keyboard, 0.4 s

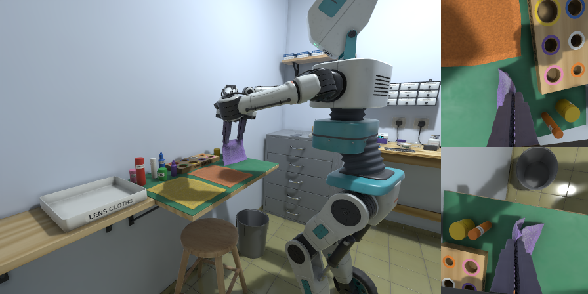R 112 202 1210, -17 98 5, 79 17 -59, 3. L 28 203 1102, -9 98 16, -78 -16 60, 3. Base. Camera 336, 0 21 98, 100 1 0

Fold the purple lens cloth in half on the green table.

R> a1 r1 w1 L> a1 r1 w1
